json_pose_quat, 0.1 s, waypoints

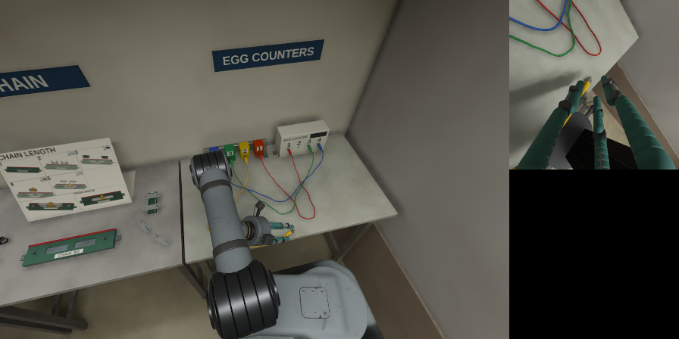R 368 -58 54, 11 -76 -64, 10 -63 77, 42. Base. Camera 14 151 919, 61 -14 -78, -23 -97 0
{"arm": {"position": [0.368, -0.058, 0.054], "rotation": [0.426, 0.902, 0.068, 0.029], "gripper": 0.042}, "base": [0.000, 0.000, 0.000]}

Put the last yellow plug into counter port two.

{"arm": {"position": [0.371, -0.062, 0.036], "rotation": [0.422, 0.903, 0.070, 0.028], "gripper": 0.027}, "base": [0.000, 0.000, 0.001]}
